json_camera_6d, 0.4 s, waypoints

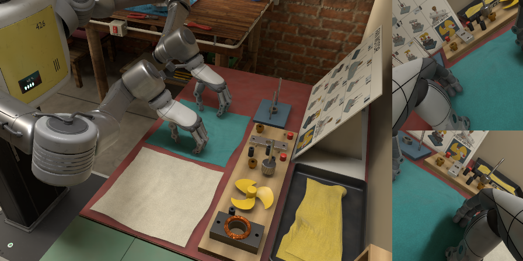R -22 32 1005, 4 74 67, 92 23 -31, 47, tips 13 19 134, 25 83 135, 7 83 135, -11 83 131. L 46 -67 1129, -1 82 57, -92 -23 32, 47, tips 13 -19 134, 25 -82 135, 7 -82 135, -12 -83 131. Base. Camera 677, 1 -78 -63
{"right": {"position": [-0.022, 0.032, 1.005], "rotation": [0.384, -0.632, 0.673, 0.922, 0.231, -0.309], "gripper": 0.047, "thumb": [0.013, 0.019, 0.134], "index": [0.025, 0.083, 0.135], "middle": [0.007, 0.083, 0.135], "ring": [-0.011, 0.083, 0.131]}, "left": {"position": [0.046, -0.067, 1.129], "rotation": [-0.388, 0.522, -0.759, -0.921, -0.226, 0.316], "gripper": 0.047, "thumb": [0.013, -0.019, 0.134], "index": [0.025, -0.082, 0.135], "middle": [0.007, -0.082, 0.135], "ring": [-0.012, -0.083, 0.131]}, "base": [0.000, 0.000, 0.000]}

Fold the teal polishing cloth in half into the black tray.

{"right": {"position": [-0.023, 0.036, 1.009], "rotation": [0.383, -0.633, 0.673, 0.923, 0.230, -0.309], "gripper": 0.047, "thumb": [0.013, 0.019, 0.134], "index": [0.025, 0.083, 0.135], "middle": [0.007, 0.083, 0.135], "ring": [-0.011, 0.082, 0.131]}, "left": {"position": [0.046, -0.063, 1.133], "rotation": [-0.387, 0.520, -0.761, -0.922, -0.231, 0.312], "gripper": 0.047, "thumb": [0.013, -0.020, 0.134], "index": [0.025, -0.082, 0.135], "middle": [0.007, -0.082, 0.135], "ring": [-0.012, -0.083, 0.131]}, "base": [0.000, 0.000, -0.001]}
